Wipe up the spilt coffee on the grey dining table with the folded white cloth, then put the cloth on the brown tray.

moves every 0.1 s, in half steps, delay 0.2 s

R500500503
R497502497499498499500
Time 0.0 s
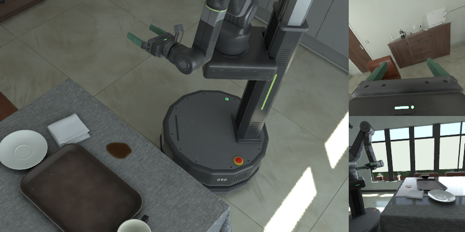C550 R497769569425507565565523572110e554677547

R493504490499496496496
R483512475500490492500
R473520459500484486497
R465526445500478480500
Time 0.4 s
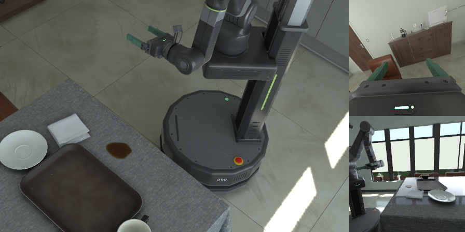C550 R496770567423509564564522574106e554677547

R459532434499474476496
R456534428500472475500
R455536426499472476497
R455536426499472476500
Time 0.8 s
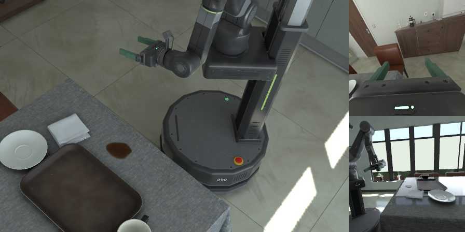C550 R488776554416521551554513583099e552678547

R455534426499472473496
R456534425499470473500
R458534426497470475497
R458536426497472475500
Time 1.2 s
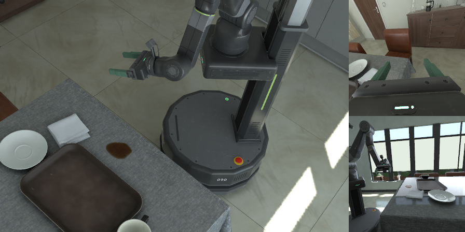C550 R478784538413537533538504593092e549679548

R459534425499472473496
R460534426500470475500
R460534426499470476497
R460534426497472475500
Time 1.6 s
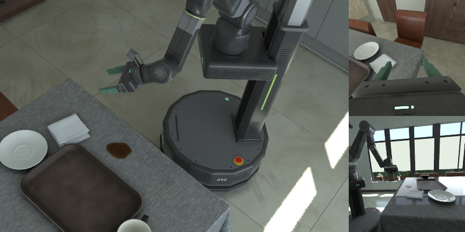C550 R469792522417554516518499598085e544681549

R460532426499472473497
R466530432499472476500
R470526439499476479500
R477520455497482483500
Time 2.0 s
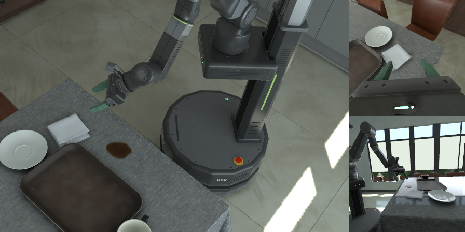C550 R460800506427568499497498600079e539686547

R486512469497488489500
R494504486499494496500
hold
hold
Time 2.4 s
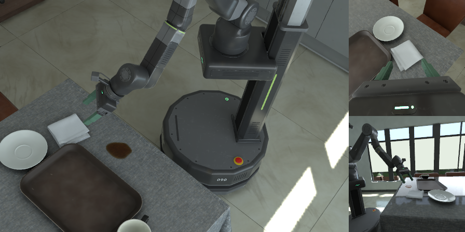C550 R455804497436576490485500599079e535691544

R501498501
hold
hold
R501496504
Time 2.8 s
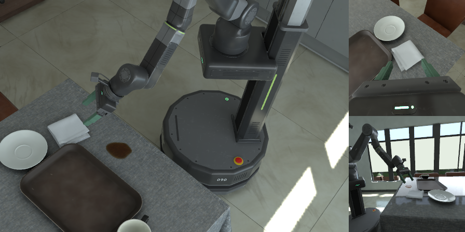C550 R455804496435576490485500599079e535691544

hold
hold
R500500503
R494504500
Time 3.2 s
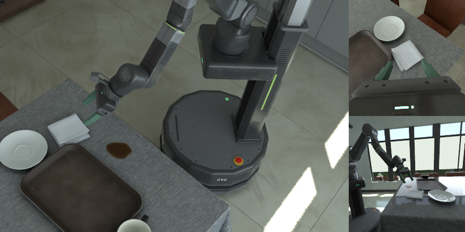C550 R455804496435576490485500599079e535691544

R486512500
R470526499
R456538496
R446546494
